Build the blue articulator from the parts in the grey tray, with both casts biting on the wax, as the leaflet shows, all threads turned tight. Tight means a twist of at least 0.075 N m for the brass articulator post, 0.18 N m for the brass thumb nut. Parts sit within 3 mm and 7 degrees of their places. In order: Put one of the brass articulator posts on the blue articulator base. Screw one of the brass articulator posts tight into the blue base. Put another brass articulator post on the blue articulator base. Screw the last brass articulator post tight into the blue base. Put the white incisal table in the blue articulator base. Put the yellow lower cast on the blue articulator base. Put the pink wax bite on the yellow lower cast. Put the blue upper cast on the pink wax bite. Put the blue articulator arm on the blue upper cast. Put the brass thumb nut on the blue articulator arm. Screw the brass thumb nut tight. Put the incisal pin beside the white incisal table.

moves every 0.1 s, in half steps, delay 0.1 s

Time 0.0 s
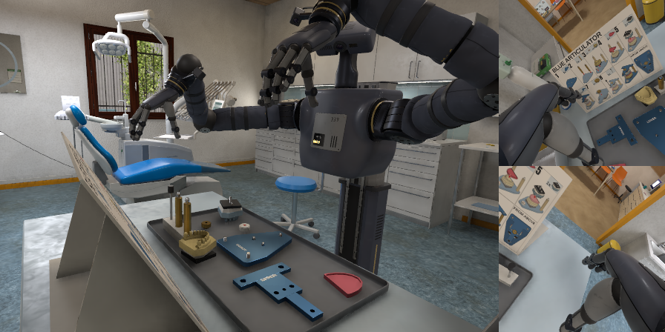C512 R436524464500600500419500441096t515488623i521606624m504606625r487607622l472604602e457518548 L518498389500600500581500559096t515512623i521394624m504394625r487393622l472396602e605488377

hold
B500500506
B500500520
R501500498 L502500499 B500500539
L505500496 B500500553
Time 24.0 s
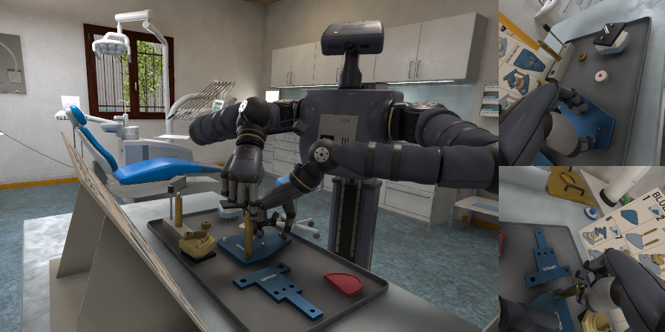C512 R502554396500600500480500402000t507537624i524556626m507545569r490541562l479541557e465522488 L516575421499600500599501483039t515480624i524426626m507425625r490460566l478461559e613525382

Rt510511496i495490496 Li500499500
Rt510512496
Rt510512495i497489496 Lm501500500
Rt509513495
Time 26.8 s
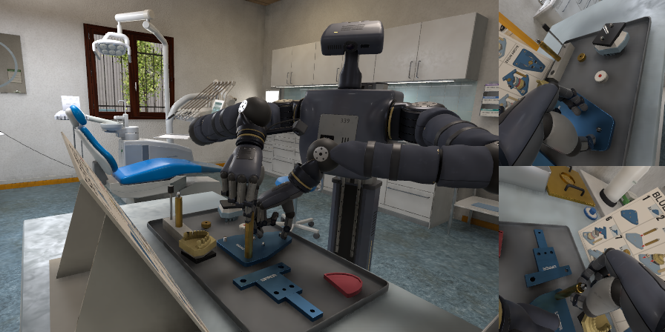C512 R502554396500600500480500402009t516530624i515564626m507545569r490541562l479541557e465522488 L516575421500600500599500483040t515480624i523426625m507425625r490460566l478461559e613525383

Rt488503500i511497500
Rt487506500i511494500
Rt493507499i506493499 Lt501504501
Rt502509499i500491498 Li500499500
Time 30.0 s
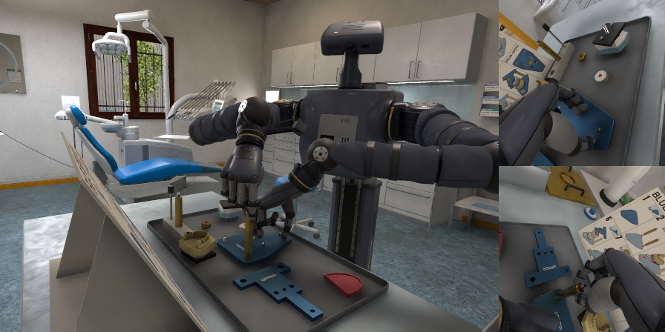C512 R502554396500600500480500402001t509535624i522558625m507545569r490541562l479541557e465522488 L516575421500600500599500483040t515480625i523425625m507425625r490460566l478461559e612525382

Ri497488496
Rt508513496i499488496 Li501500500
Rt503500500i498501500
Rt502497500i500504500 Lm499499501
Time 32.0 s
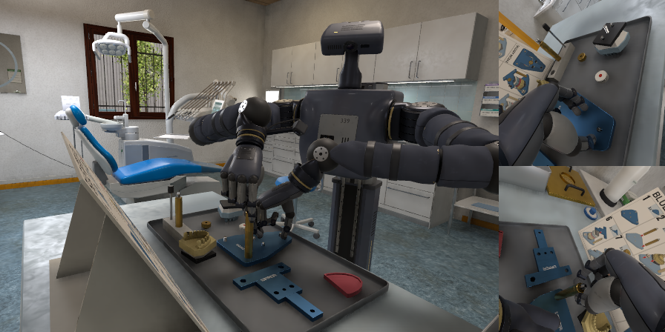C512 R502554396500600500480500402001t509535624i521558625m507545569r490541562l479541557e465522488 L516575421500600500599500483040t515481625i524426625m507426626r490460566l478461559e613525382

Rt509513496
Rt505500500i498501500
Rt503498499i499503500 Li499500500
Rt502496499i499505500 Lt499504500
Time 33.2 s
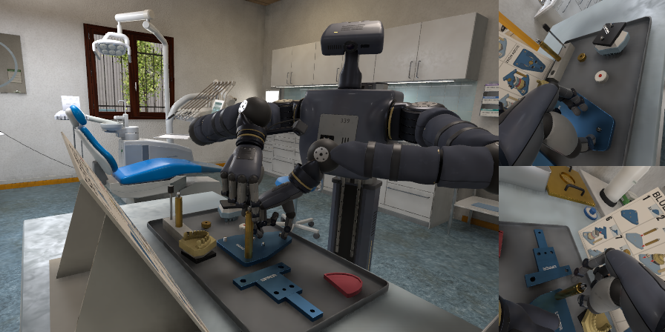C512 R502554396500600500480500402000t504538624i527556625m507545569r490541562l479541557e465522488 L516575421500600500599500483040t515481624i523426625m506426625r490460566l478461559e613525382

Rt511507499i496492497 Lt499503501
Ri496492497 Li501500500
Rt511507498i496492497
Rt511508497i496491496
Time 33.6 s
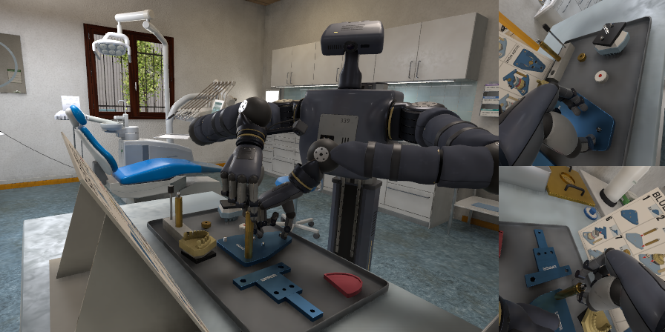C512 R502554396500600500480500402000t506538624i525556625m507545569r490541562l479541557e465522488 L516575421500600500599500483040t515481624i523426625m506425625r490460566l478461559e613525382

Ri495491496
Rt511510496
Rt511511496i496489496
Ri497488496 Lt500503501i499500501
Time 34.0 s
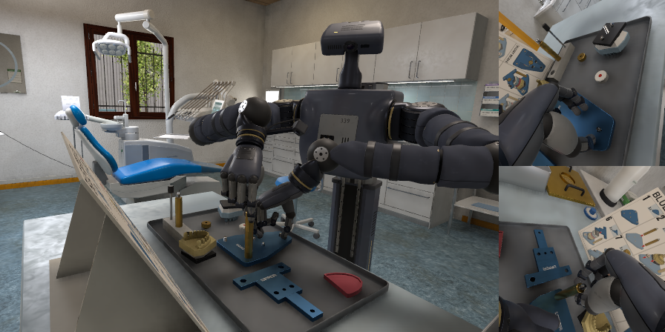C512 R502554396500600500480500402003t510534624i520559626m507545569r490541562l479541557e465522488 L516575421500600500599500483040t515481624i524426625m506425625r490460566l478461559e613525382

Rt509513496
Rt504499500i499501500
Rt502496500i500504500
Rt500496499i500505499
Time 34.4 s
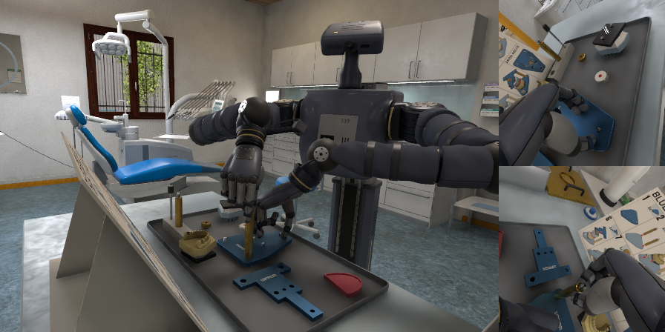C512 R502554396500600500480500402005t516533624i516561626m507545569r490541562l479541557e465522488 L516575421500600500599500483040t515481625i524426626m506425626r490460566l478461559e613525382

Rt496497499i503503499
Rt490500500i508500500 Li500499499
Rt487504500i512496500 Lm499500500
Rt489506500i511494500 Lt500503500
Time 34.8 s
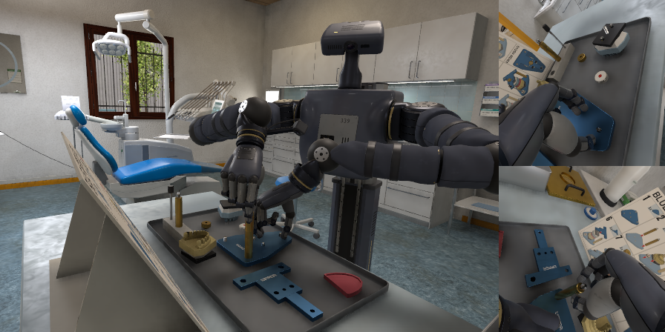C512 R502554396500600500480500402010t510530624i521564625m507545569r490541562l479541557e465522488 L516575421500600500599500483040t515480625i524426625m507425626r490460566l478461559e613525382

Rt497508499i504492499 Lm499501500
Rt505511499i497490498 Lm500501500
Rt510513499i494487497
Rt511508500i495491498
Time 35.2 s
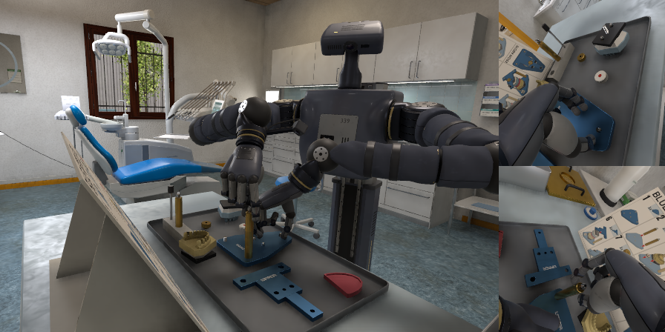C512 R502554396500600500480500402000t504538623i528556625m507545569r490541562l479541557e465522488 L516575421500600500599500483041t515481624i524425625m506425625r490460566l478461559e613525382

Rt510507499i495492497 Lt501502501i500500501
Rt510507498
Rt509507497i495492496
Rt510509497
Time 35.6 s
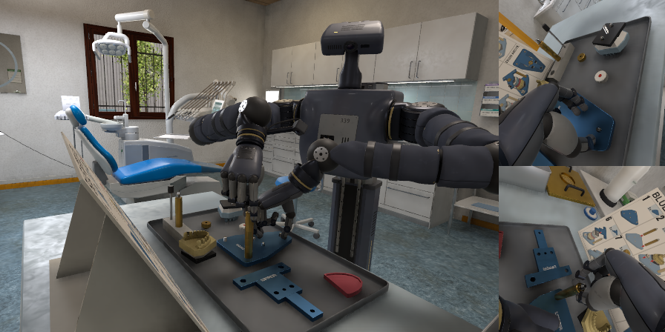C512 R502554396500600500480500402000t507538625i524556626m507545569r490541562l479541557e465522488 L516575421500600500599500483040t515481624i524426626m506426625r490460566l478461559e613525382

Rt510510496i496491496
Rt510511496i496490496 Li500501500
hold
Ri498488496
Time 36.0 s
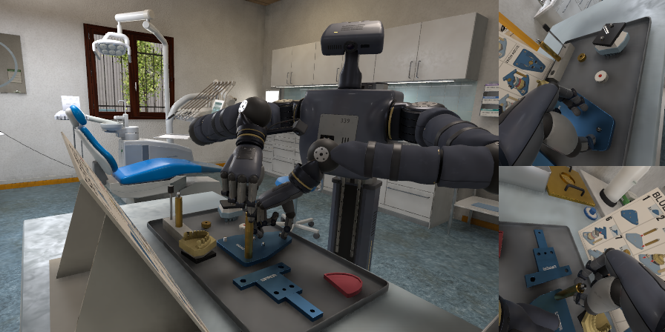C512 R502554396500600500480500402003t513534624i519559626m507545569r490541562l479541557e465522488 L516575421500600500599500483040t515481624i524426626m506426625r490460566l478461559e613525382

Rt503500500i498501500
Rt502497500i498503500
Rt502495499i499505499
Rt499497499i502503499
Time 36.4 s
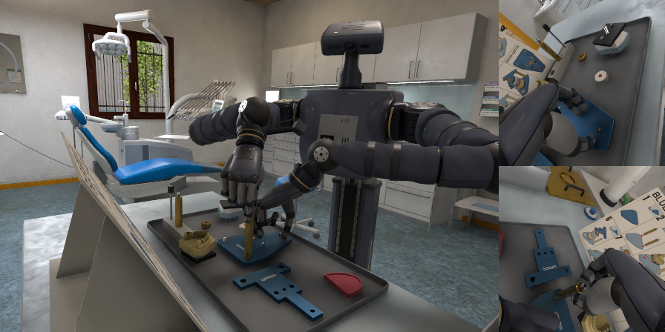C512 R502554396500600500480500402007t516532625i516562626m507545569r490541562l479541557e465522488 L516575421500600500599500483040t515481624i524426626m506426625r490460566l478461559e613525382

Rt493499500i507501500
Rt488503500i511497500 Lt501502500i500501499
Rt487506500i511494500
Rt493507500i506493500
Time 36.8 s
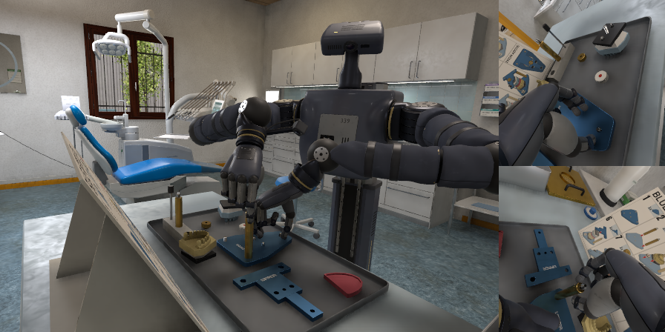C512 R502554396500600500480500402009t510530624i522563625m507545569r490541562l479541557e465522488 L516575421500600500599500483040t515481624i524426625m506426625r490460566l478461559e613525383

Rt501509499i499491499
Rt508512498i494489497 Li500499501
Rt510512498i494488496
Rt511507499i496492497 Lm501499501
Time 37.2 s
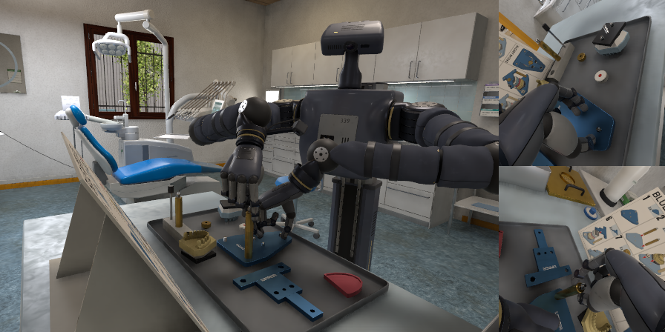C512 R502554396500600500480500402000t505538624i526555625m507545569r490541562l479541557e465522488 L516575421500600500599500483039t515481624i524427625m506426625r490460566l478461559e613525382

hold
Rt511507498i496492497
Rt511509497i495491496 Lt500501501i500498500
hold
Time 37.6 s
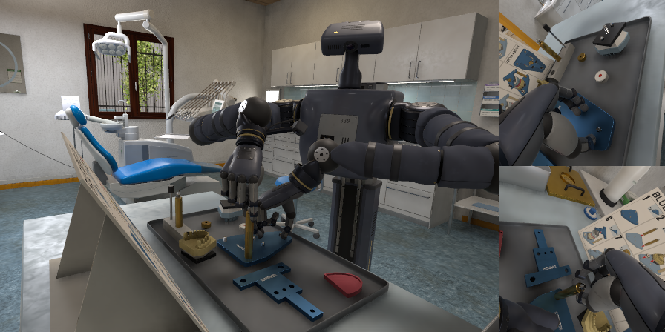C512 R502554396500600500480500402000t507536624i524557626m507545569r490541562l479541557e465522488 L516575421499600500599501483039t515481624i524427625m507426625r490460566l478461559e613525382

Rt510511496i495490495
Rt510512495
hold
Rt508513495i499488496
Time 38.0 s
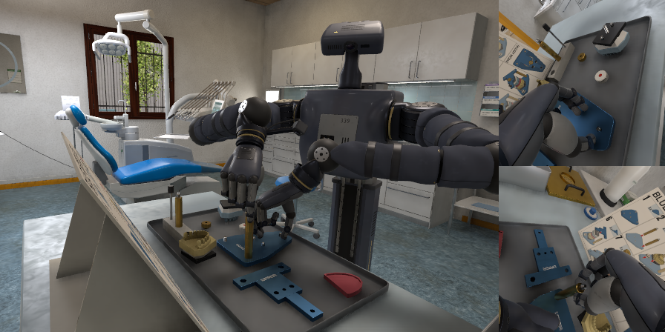C512 R502554396500600500480500402003t513534624i518560625m507545569r490541562l479541557e465522488 L516575421500600500599500483040t515480624i524426625m507426625r490460566l478461559e613525382

Rt503498500i498502500
Rt503496500i499505500 Lm499499501
Rt500496500
Rt495498500i504502500 Li499499501
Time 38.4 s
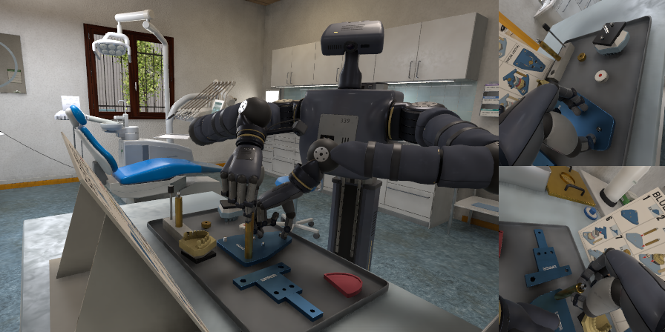C512 R502554396500600500480500402008t516531624i516563625m507545569r490541562l479541557e465522488 L516575421500600500599500483040t515480624i524426625m506426625r490460566l478461559e613525383

Rt489501500i509499500
Rt487505500i512495500
Rt491507500i509494500 Li500499500m500499500
Rt499509499i503492499
